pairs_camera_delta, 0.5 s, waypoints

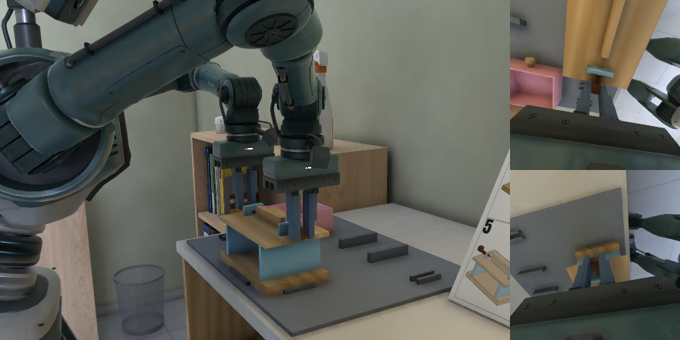R 73 97 779, 2 98 20, -90 11 -42, 15. L -18 62 965, 3 98 17, -90 11 -42, 15. Base. Camera 347, -4 -98 -18

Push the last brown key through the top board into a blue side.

R: position x=-9 y=-1 z=+17 rotation rx=+0.1 ry=-0.1 rz=+0.2 grip=-15 | L: position x=+9 y=+3 z=-18 rotation rx=-0.3 ry=+0.0 rz=-0.2 grip=-15
